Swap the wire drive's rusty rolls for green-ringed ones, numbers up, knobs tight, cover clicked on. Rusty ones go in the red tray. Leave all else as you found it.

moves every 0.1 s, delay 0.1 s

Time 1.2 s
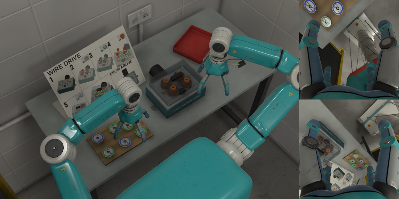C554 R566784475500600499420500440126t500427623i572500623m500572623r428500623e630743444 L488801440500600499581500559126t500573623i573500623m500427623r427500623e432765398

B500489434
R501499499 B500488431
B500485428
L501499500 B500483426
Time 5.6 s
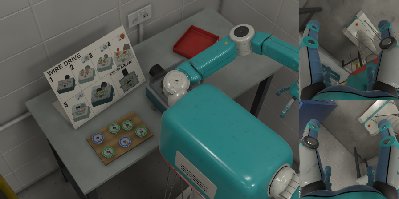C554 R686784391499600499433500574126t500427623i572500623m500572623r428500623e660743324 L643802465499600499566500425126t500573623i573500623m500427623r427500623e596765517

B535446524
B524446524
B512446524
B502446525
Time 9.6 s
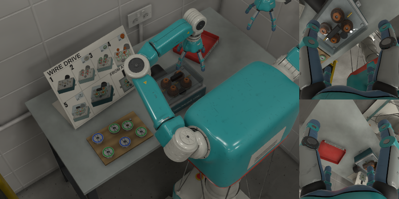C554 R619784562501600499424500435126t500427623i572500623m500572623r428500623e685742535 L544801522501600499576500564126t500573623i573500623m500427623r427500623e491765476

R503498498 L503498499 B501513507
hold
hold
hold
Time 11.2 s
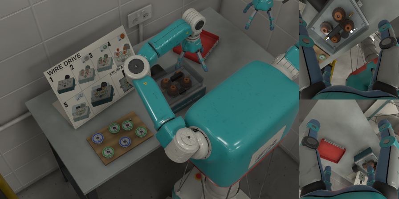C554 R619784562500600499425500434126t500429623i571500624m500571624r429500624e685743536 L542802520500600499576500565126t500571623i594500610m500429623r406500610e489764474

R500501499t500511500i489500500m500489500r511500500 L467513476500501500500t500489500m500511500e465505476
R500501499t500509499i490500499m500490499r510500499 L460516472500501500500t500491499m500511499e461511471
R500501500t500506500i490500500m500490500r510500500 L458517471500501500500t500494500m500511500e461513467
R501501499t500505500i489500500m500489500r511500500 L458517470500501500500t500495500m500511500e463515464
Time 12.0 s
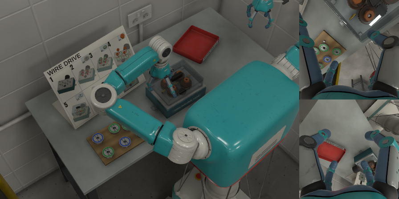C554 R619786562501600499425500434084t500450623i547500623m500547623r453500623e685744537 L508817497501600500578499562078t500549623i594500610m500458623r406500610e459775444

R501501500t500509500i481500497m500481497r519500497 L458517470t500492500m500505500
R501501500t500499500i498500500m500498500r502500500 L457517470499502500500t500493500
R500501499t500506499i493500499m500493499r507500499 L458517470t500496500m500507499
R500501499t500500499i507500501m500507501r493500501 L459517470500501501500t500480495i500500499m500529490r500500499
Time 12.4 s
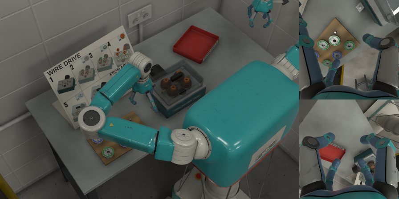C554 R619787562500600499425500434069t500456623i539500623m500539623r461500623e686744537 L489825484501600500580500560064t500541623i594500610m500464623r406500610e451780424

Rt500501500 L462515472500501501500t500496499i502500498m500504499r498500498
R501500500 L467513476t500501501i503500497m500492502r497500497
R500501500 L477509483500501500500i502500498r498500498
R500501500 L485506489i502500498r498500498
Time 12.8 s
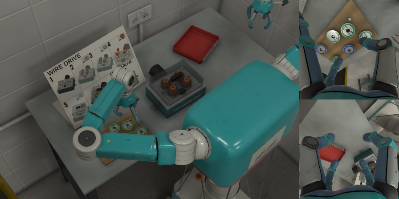C554 R619787562500600499425500434073t500457623i543500623m500543623r457500623e686745537 L475831475500600500581500559056t500536623i593500611m500467623r407500611e450782407

L492502495500501500500
L498500498i502500498r498500498
Lr496500496
R500499500 Li502500498
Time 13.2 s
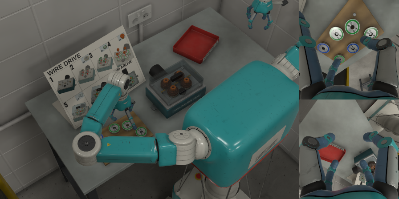C554 R619788562500600499425500434073t500457623i543500623m500543623r457500623e686745537 L473832473500600500581500558060t500537624i591500613m500464623r409500613e450782405

Li502500498
hold
hold
L500498499i504500497
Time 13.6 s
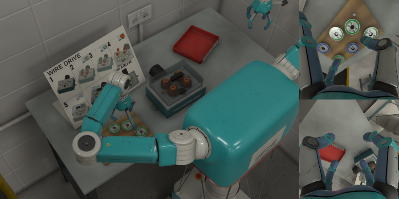C554 R619788562500600499425500434073t500457623i543500623m500543623r457500623e686745537 L473832473500600500581500558060t500537624i590500614m500464623r408500612e450782405

R501498499
hold
Li503500497
Li503500497
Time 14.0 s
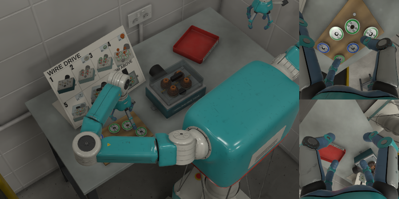C554 R619787562501600499425500434073t500457623i543500623m500543623r457500623e686745537 L473832473500600500581500558060t500537624i593500611m500464623r408500612e450782405

Li503500497
Li502500498
hold
R500499499499499501500
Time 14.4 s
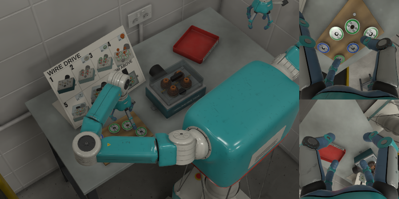C554 R619787562501600499425500434073t500457623i543500623m500543623r457500623e686745537 L473832473500600500581500558060t500537624i592500612m500464623r408500612e450782405

R498499498498496503500 Li502500498
R496498497497493505500e503508505 Li502500498
R493498496496490508500e504510506
R490498495495487510500e504514509
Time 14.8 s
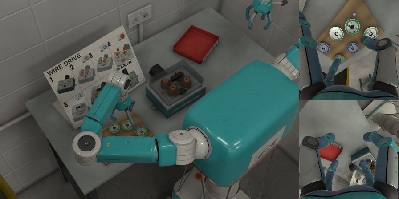C554 R617787561493600495432492427073t500457623i543500623m500543623r457500623e687748539 L473832473500600500581500558060t500537624i590500614m500464623r408500612e450782405

R488498493494484512500e503518513
R485497492494481513500 Li504500497
R482494490494477516500
R479493487494475517500
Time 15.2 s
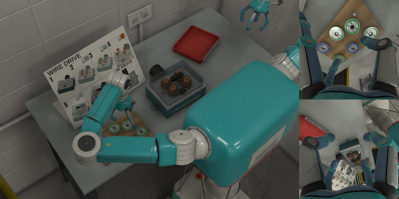C554 R610786558477596482458474413073t500457623i543500623m500543623r457500623e688756545 L473832473500600500581500558060t500537624i592500612m500464623r408500612e450782405

R476490484494472519500e491525525 Li503500497
R474488482495469520500e487523526 Li503500497
R471485479496466522500e481519526 Li503500497
R470484476496466522500e475517527
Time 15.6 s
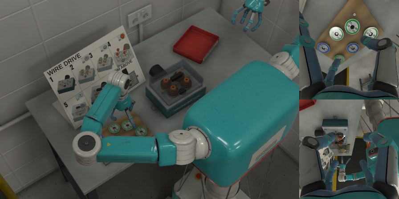C554 R598781549463585461510462408073t500457623i543500623m500543623r457500623e682765556 L473832473500600500581500558060t500537624i593500611m500464623r408500612e450782405

R469489481496474516500e468517529
R466502494496488504500e460516530
R463515504496500493500e454518529
R459521505498505488500e449517526
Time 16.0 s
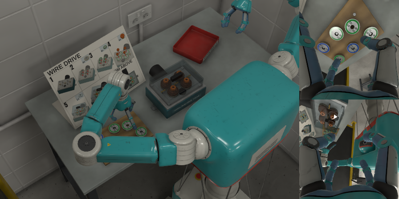C554 R583782546466579448533458415073t500457623i543500623m500543623r457500623e666773570 L473832473500600500581500558060t500537624i593500611m500464623r408500612e450782405

R457521501500507487500e445514521
R456521495502508486500e443510516
R456522490504507486500e444505510
R457522486507507487500e444503505
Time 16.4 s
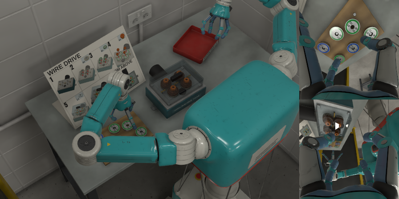C554 R564792545478585452516455412073t500457623i543500623m500543623r457500623e641777577 L473832473500600500581500558060t500537624i593500611m500464623r408500612e450781405

R458521483509507487500e443500500
R460518480510507489500e443497495
R463518478511506490500e446496491
R467517478512506491500e451496488 Le500497500
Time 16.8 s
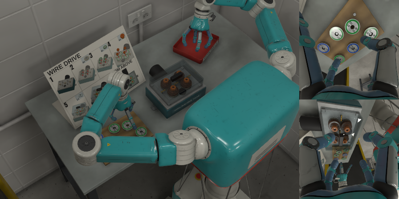C554 R547801537491594467500467406073t500457623i543500623m500543623r457500623e617776576 L473832473500600500581500558060t500537624i593500611m500464623r408500612e450782405

R471516478513506493500e456494486
R475514479513506495500e462493485
R479513481512505496500e466494484
R482511482511504497500e471497485
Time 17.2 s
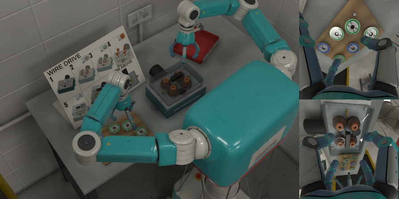C554 R536808529498599485490485402073t500457623i543500623m500543623r457500623e600774569 L473832473500600500581500558060t500537624i593500611m500464623r408500612e450781405

R485508485510504498500e474497485
R489506487508503499500
R492505489506502499500
R494503493504502500500
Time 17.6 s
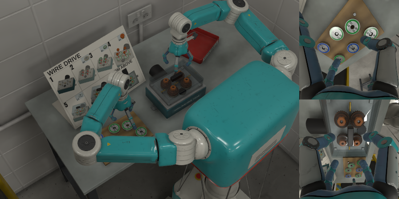C554 R530812524500600498485498401073t500457623i543500623m500543623r457500623e590772564 L473832473500600500581500558060t500537624i593500611m500464623r408500612e450781405

R497501497503501500500
L501499500
R501498499
hold
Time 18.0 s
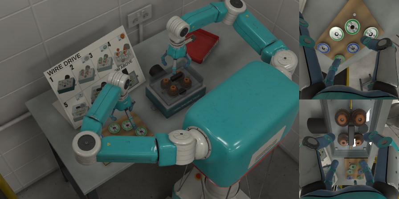C554 R529812523500600500484500401073t500457623i543500623m500543623r457500623e589772563 L473832473500600500581500558060t500537624i593500611m500464623r408500612e450781405

hold
R502507499t500505500i495500500m500495500r505500500
R503516499
R504525499t500505500i495500500m500495500r505500500
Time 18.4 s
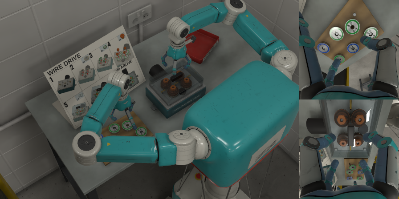C554 R530816523500600500484500401067t500460623i540500623m500541623r459500623e589774564 L473832473500600500581500558060t500537624i593500611m500464623r408500612e450781405

R504529499t500505499i493500499m500493499r507500499
R504532499t500517495i477500493m500477493r523500493
R503531499500499500500t500505499i492500498m500492498r508500498
R501522499t500496501i505500501m500505501r495500501
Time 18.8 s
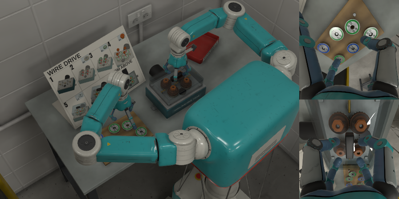C554 R531829523500600500485500401039t500472621i525500620m500525620r475500620e590781565 L473832473500600500581500558060t500537624i593500611m500464623r408500612e450781405

R500511499
R500503499
Rt500497501i504500501m500504501r496500501
Ri504500501m500503501r496500501
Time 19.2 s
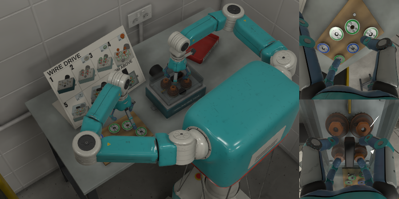C554 R531832523500600500485500401056t500465623i534500622m500534622r466500622e590783565 L473832473500600500581500558060t500537624i593500611m500464623r408500612e450781405

Ri505500501m500504501
Rt500503501i498500501m500497501r502500501
R501498500t500504500i496500500m500496500r504500500
R501496500t500505500i496500500m500495500
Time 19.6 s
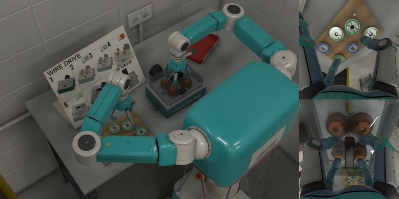C554 R531832523500600500485500401055t500466624i534500623m500534623r466500623e590783565 L473832473500600500581500558060t500537624i593500611m500464623r408500612e450781405

R501496500t500506500i495500500m500495500r505500500
Rt500505500i496500500m500495500r505500500
Rt500505500i496500500m500495500
Rt500506500i496500500m500495500r505500500
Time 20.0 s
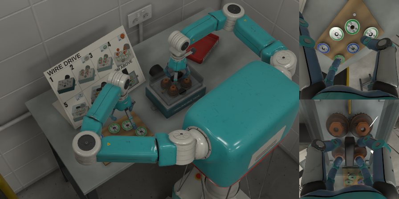C554 R531831523500600500485500401042t500473623i528500623m500528623r472500623e590782565 L473832473500600500581500558060t500537624i593500611m500464623r408500612e450781405

Rt500505500i496500500m500495500r505500500
Rt500505500i496500500m500495500r505500500
Rt500505500i496500500m500495500r505500500
Rt500505500i496500500m500495500r505500500
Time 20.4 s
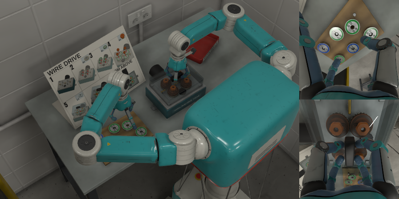C554 R531831523500600500485500401031t500478623i525500623m500523623r476500623e590782565 L473832473500600500581500558060t500537624i593500611m500464623r408500612e450781405

Rt500505500i496500500m500495500r505500500
Rt500501500i495500500m500500499r505500500
Rt500500499i501500500m500500499r505500500
Rt500511495i487500494m500484493r513500494
Rt500528482i464500475m500462474r534500474
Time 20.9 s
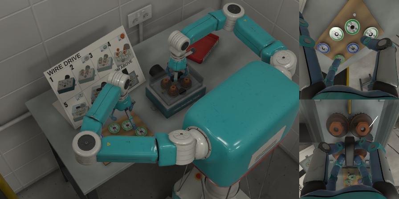C554 R531831523500600500485500401026t500482623i522500623m500521623r482500623e590782565 L473832473500600500581500558060t500537624i593500611m500464623r408500612e450781405

R501497499t500538466i453500451m500452449r545500449
R501490499t500539462i453500445m500452442r545500443
R501479499t500538463
R501463499t500537464
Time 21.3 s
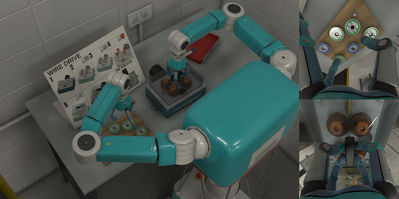C554 R531828523500600500485500401021t500485621i520500622m500519623r483500622e590780565 L473832474500600500581500558060t500537624i593500611m500464623r408500612e450781405

R503453500t500537465
R514453507e514472504
R527463515e530472512
R539479523e541483518
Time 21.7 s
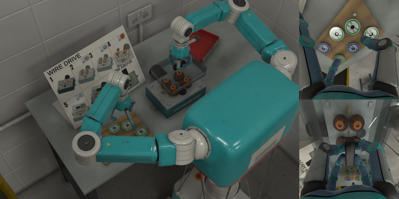C554 R537810526500600500485500401021t500485621i520500622m500519623r483500622e596769567 L473832473500600500581500558060t500537624i593500611m500464623r408500612e450781405

R544492526
R546498527500500500500
R546498527
R547498527
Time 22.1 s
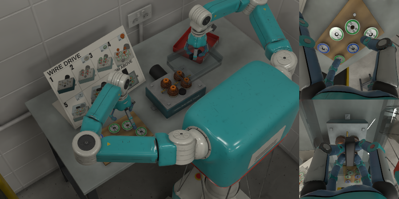C554 R556809538499600500485500401021t500485621i520500622m500519623r483500622e618769574 L473832474501600500581500558060t500537624i593500611m500464623r408500612e450781405

R546498527
R546498528
R546498527
R546498527t500536466i453500444m500452441
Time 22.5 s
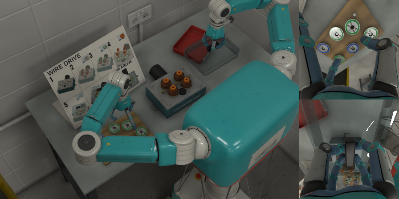C554 R576809550500600500485500401021t500485621i520500622m500519623r483500622e643769575 L473832474500600500581500558060t500537624i593500611m500464623r408500612e450781405

R546498527
R546500527
R546503527
R544509527
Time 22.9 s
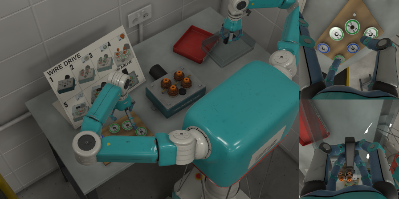C554 R596810562500600499485499401021t500485621i520500622m500519623r483500622e667768568 L473832473500600500581500558060t500537624i593500611m500464623r408500612e450781405

R543515526
R539523523501500500500
R534531521
R527538517
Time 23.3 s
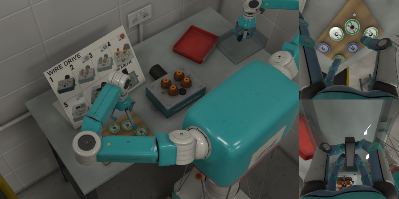C554 R613820572500600500485500401021t500485621i520500622m500519623r483500622e684765555 L473832473500600500581500558060t500537624i593500611m500464623r408500612e450781405

R521544513
R514548508
R508548504
R504540502
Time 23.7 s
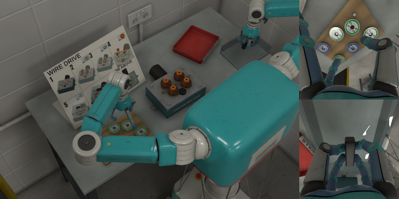C554 R619841576500600499485499401021t500485621i520500622m500519623r483500622e686767554 L473832473500600500581500558060t500537624i593500611m500464623r408500612e450781405

R502528501
R501516500
R500507499
R500501499t500536467i454501443r545501443
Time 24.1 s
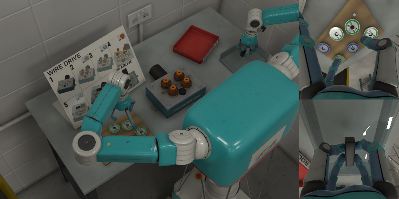C554 R620850576500600500485499401021t500485621i520500622m500519622r483500622e685770556 L473832473500600500581500558060t500537624i593500611m500464623r408500612e450781405

hold
hold
R500498500
hold
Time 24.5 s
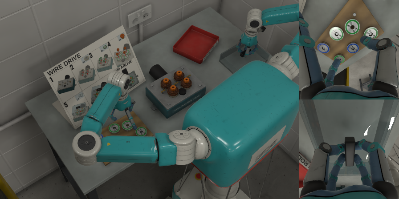C554 R620850576500600499485499401021t500485621i520500622m500519622r483500622e685770556 L473832473500600500581500558060t500537624i593500611m500464623r408500612e450781405

hold
hold
R500498499500500500500
hold
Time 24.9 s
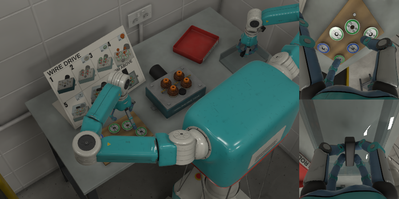C554 R620850576500600499485499401021t500485621i520500622m500519623r483500622e685770556 L473832473500600500581500558060t500537624i593500611m500464623r408500612e450781405

hold
R501498500
R501499500t500528480i459501464m501458462r540501463
Rt500509496i485501493m500484493r515501493
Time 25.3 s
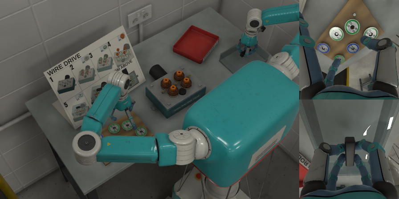C554 R620850576500600499486499401021t500485622i520500622m500519623r483500622e685770556 L473832473500600500581500558060t500537624i593500611m500464623r408500612e450781405

Rt500499500i501500500m500501500r499500500
Rt500498500i502500500m500502500r498500500
R500498499t500498499i503500500m500503500r497500500
Rt500496500i504500500m500504500r495500500
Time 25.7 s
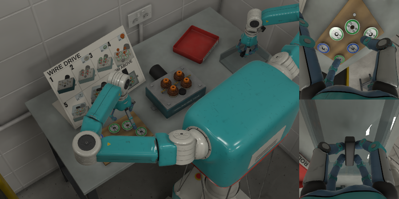C554 R620850576500600499485499401027t500481622i522500623m500522623r481500623e685770556 L473832473500600500581500558060t500537624i593500611m500464623r408500612e450781405

Rt500493500i506500500m500506500r493500500
Rt500492500i506500500m500506500r493500500
Rt500495500i502500500m500502500r496500500
hold
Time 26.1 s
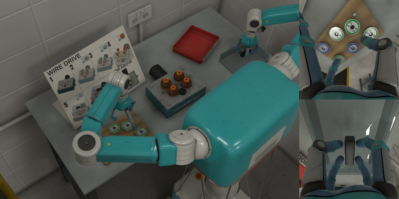C554 R620850576500600499485499401041t500473622i528500623m500528623r474500623e685770556 L473832473500600500581500558060t500537624i593500611m500464623r408500612e450781405

Rt500500501
R501498499
R501494499501500500500
R500482499
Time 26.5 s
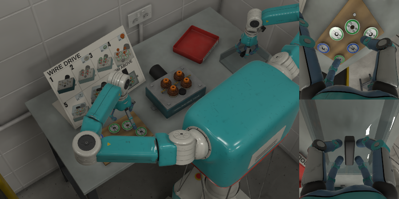C554 R620849576500600499486499401040t500473623i527500623m500527623r473500623e685770556 L473832473500600500581500558060t500537624i593500611m500464623r408500612e450781405

R499470498i499500501
R494459495
R487456490500501500500
R475464481500502500500
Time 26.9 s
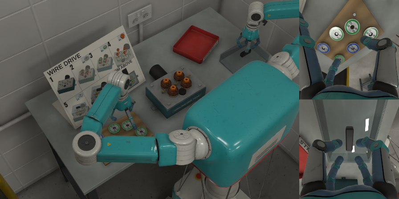C554 R617834574500600500485500401040t500473623i527500623m500527623r473500623e686766554 L473832473500600500581500558060t500537624i593500611m500464623r408500612e450781405

R465477474499504500500
R459489471499505500500
R457496470500505500500
R457498469500505500500e453520531
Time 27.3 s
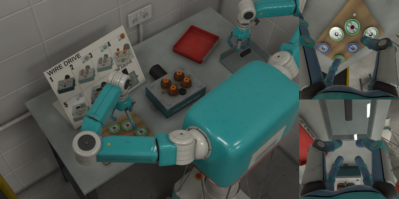C554 R600828563500600500479500402040t500473623i526500623m500527623r473500623e673774566 L473832473500600500581500558060t500537624i593500611m500464623r408500612e450781405

R457499469500506500500e447516527
R457499469500506500500e442513522
R457499469499506500500
R457499468499506500500
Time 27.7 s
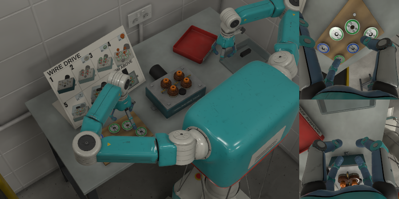C554 R581828550500600500470500404040t500473623i526500623m500527623r473500623e649780576 L473832473500600500581500558060t500537624i593500611m500464623r408500612e450782405

R457499469500506500500
R457499469500505501500
R457499469500505501500
R457499468500506500500
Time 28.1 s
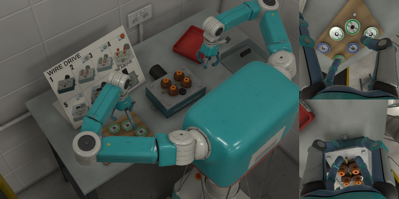C554 R562828537500600500463500407040t500473623i526500623m500527623r473500623e622782577 L473832473500600500581500558060t500537624i593500611m500464623r408500612e450781405

R457498469500506500500
R462498473500505501500
R469500477500505501500
R481505485500505501500
